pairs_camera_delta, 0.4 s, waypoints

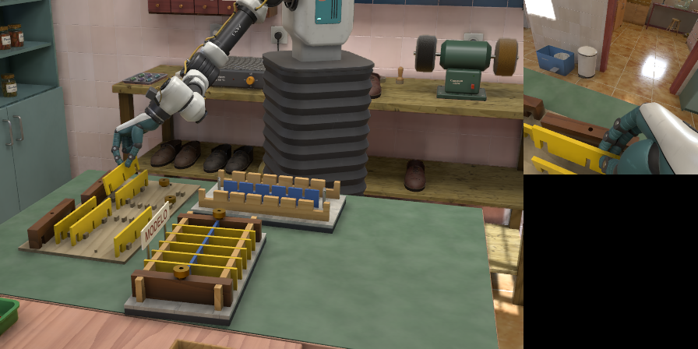R -356 -32 1701, -12 99 -10, -96 -9 24, 0, tips 15 40 124, 23 56 125, 6 55 125, -9 37 59, -21 40 53. Base. Camera 640, 0 -94 -34

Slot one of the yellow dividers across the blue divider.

position x=+71 y=-32 z=-21 rotation rx=+0.4 ry=+0.3 rz=+0.5 grip=-1 thumb thumb_x=+3 thumb_y=+23 thumb_z=-10 index index_x=-2 index_y=-11 index_z=-4 middle middle_x=-1 middle_y=-11 middle_z=-6 ring ring_x=+0 ring_y=+0 ring_z=+0 little little_x=+0 little_y=+0 little_z=+0 | base forward=+0 left=+0 turn_left=+0.0
